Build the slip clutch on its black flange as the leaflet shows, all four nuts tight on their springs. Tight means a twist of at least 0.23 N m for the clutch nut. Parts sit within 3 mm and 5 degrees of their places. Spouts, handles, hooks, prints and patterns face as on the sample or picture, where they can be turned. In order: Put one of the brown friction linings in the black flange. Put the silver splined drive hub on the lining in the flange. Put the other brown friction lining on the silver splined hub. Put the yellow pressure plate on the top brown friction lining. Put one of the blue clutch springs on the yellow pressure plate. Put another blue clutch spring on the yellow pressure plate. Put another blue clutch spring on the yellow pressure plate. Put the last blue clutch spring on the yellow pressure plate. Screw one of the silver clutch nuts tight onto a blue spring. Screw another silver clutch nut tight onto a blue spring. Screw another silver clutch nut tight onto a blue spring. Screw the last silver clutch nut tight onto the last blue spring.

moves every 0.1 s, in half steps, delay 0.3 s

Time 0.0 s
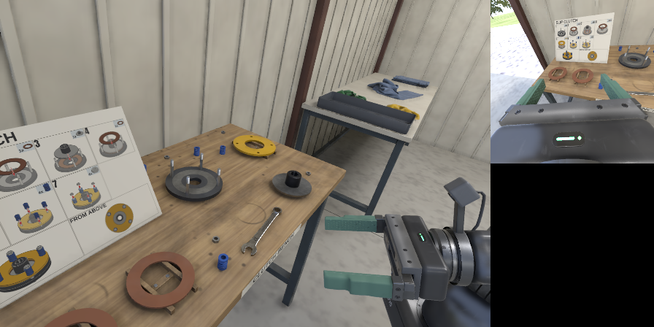C529 R538568324407529524527507596110e646491350

hold
B502497496
B509491486
B517481473
B525472461
B531464451
B536459442
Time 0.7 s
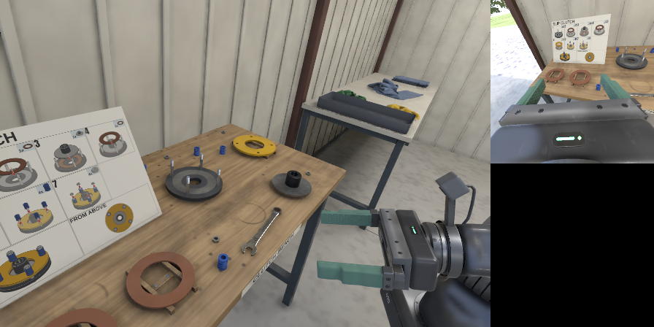C529 R536568330408528527530507595110e644491352

B539455437
B540452434
B540452434
B538455437
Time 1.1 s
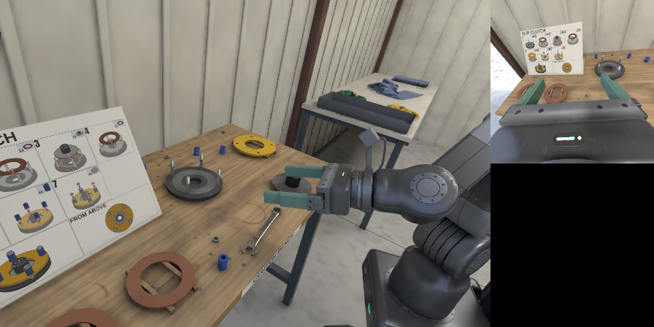C529 R523568368413529541545507589110e635491371

B535460443
B530466452
B523474463
B515482475
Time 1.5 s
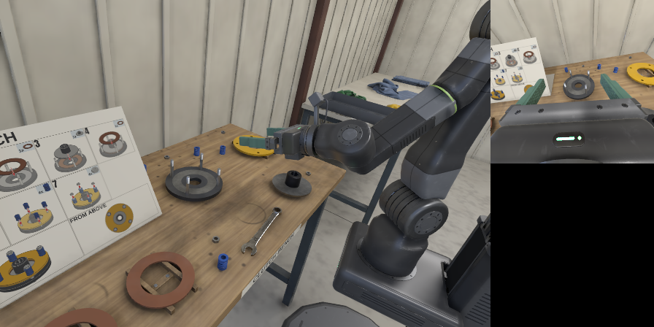C529 R516569418423529557561507579110e626491399

B507492487
hold
hold
hold
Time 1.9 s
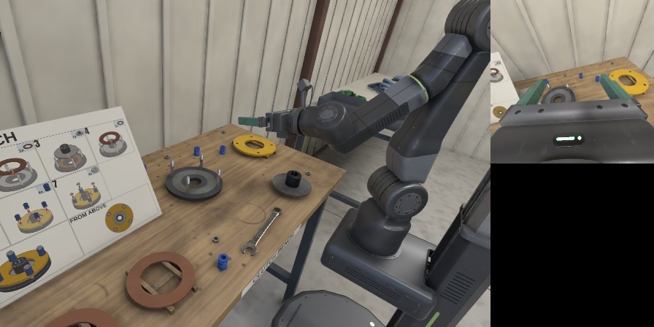C529 R517568444429529564569508572110e624491416

hold
R493506491499498496460
R485514477498496489460
R473526455497492479460
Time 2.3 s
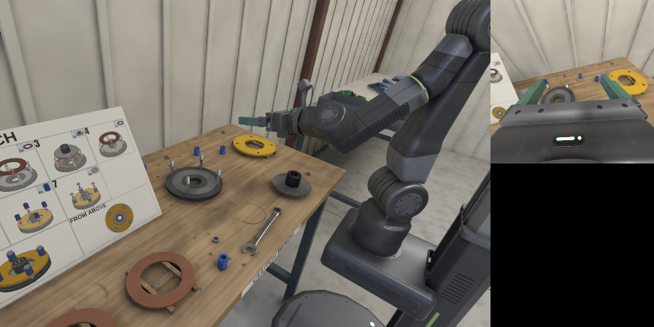C529 R517568443429529565569507572110e624491416

R460538435497486471500
R449548417493480466460
R444554408492478464475
R445554404492476462500
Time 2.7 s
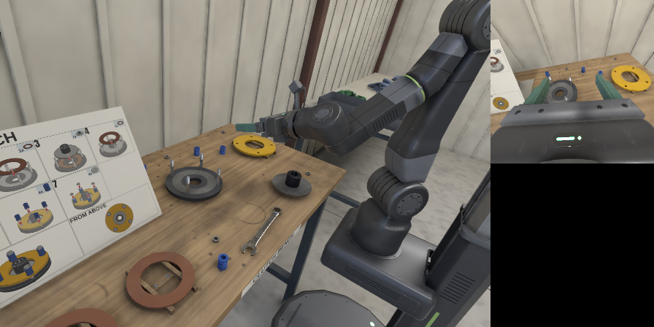C529 R512573436430538561566501575080e620491416

R445554402492472462500
R445552402489470466500
R445552402489468468500
R445552404489468470500
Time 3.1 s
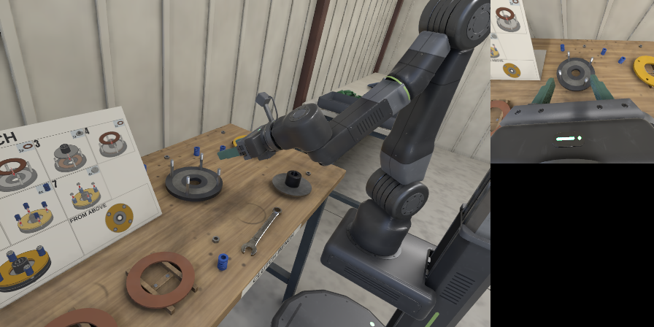C529 R500584416435560547551489585070e606492411

R445552404488466472500
R447550402486464473500
R449548404486464475500
R453544413487466480500
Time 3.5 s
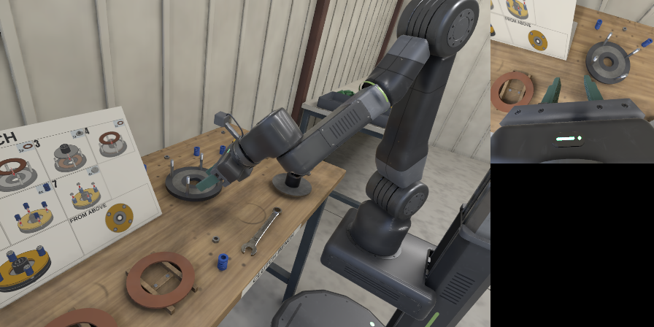C529 R489595396442576529529486595045e592496402

R460538424488470484500
R471534441490476488500
R479530456491482492500
R488524474494490497500
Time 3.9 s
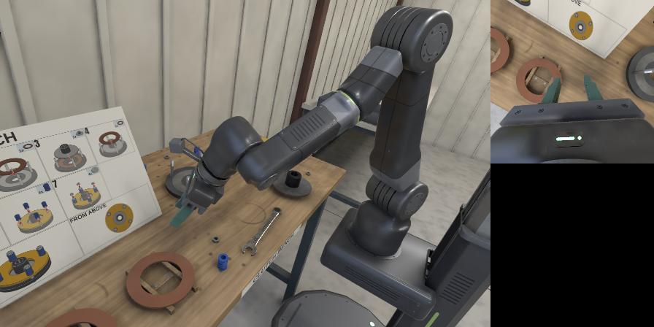C529 R476607373453588505498494600045e577503393

R496518489496494497500
R500508498
hold
hold
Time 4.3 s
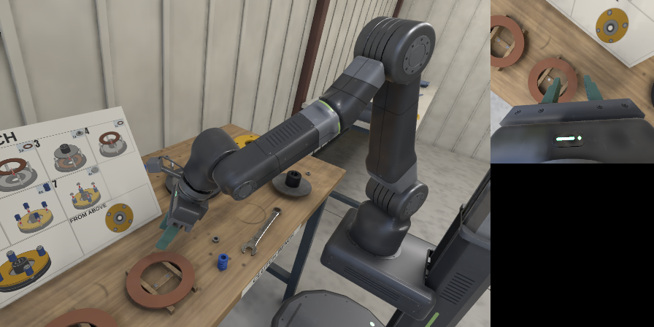C529 R471614364458591495487499599045e569508389

R502498500
hold
hold
R504498501
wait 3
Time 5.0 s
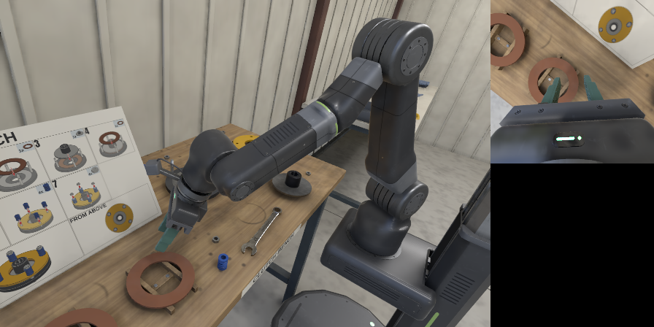C529 R471614364459591494486500599045e568508388

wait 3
R502510502
R500526502
R500536502
R500540502
R502536502
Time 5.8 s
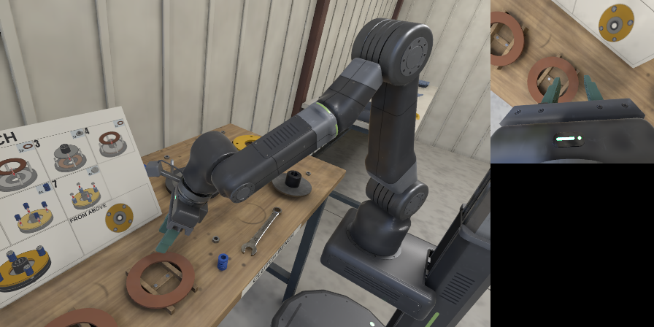C529 R471616364459591494486500599045e568509388

R504530503
R502518502
R502508500500500502460
R502504500500500502460
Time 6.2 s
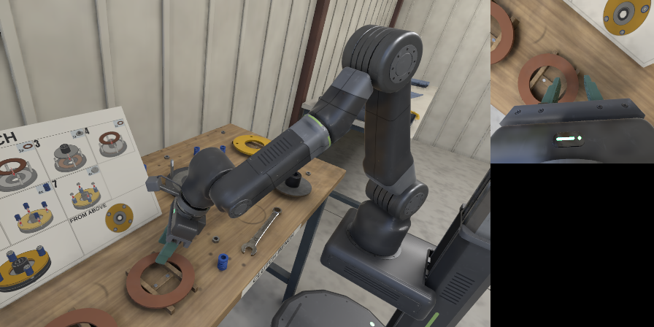C529 R471624364459591494486500599045e564512386

R502502500500500500460
hold
R502498502500500500460
R502498502500500500476
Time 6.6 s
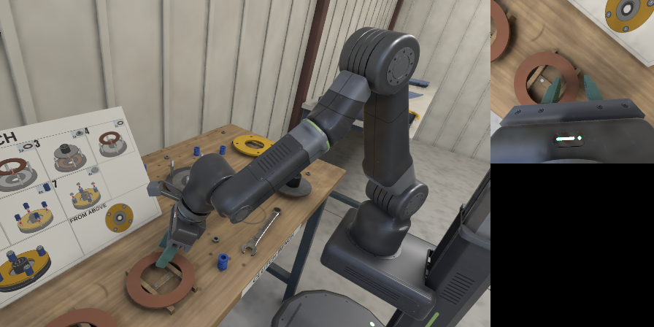C529 R471627364458591494486500599045e563513386

R502498500
hold
hold
hold
R502484500
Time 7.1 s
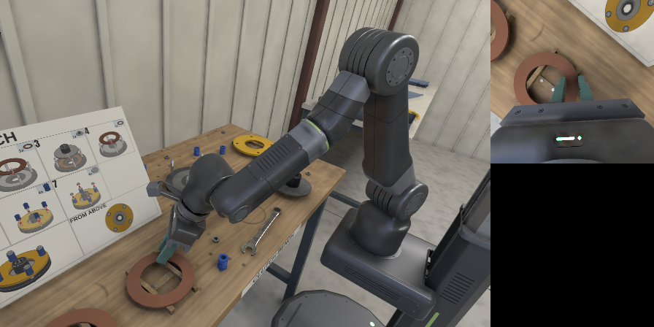C529 R471627364458591494486500599023e563513386

R503464505
R503442517500504500500
R506426537500508500500
R509428566498514498500
R515442596498522498500
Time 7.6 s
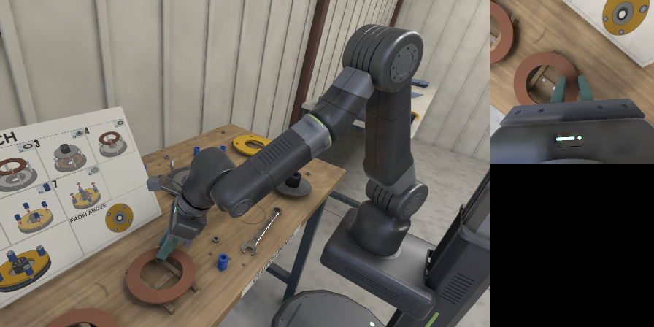C529 R471623365458591494486500599023e564512386

R516460612500526498500
R517472620500526498500
R516484624500526498500
R518490625502528498500
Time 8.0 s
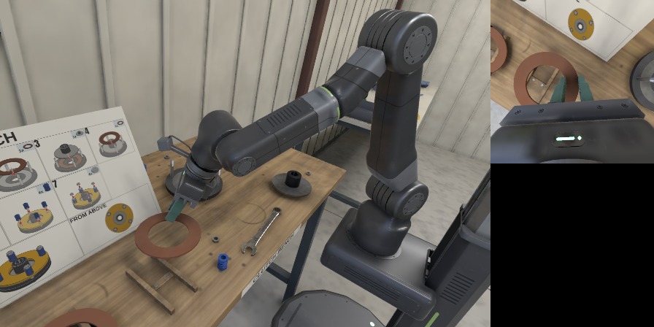C529 R473609379459591498497501600023e572505395

R518494625502530498500
R518498625502528500500
R518500625502528502500
R518498623502528502500
